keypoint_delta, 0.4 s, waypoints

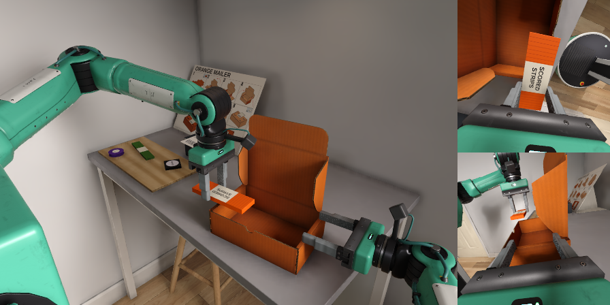R 180 444 533, -80 3 60, 60 0 80, 80. L -45 408 636, -1 100 1, -61 0 -79, 50. Base. Camera 525, -1 44 90, 100 2 0

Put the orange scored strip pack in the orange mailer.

R501505499497507496503506503 L584515463506500501499500495 B500500500
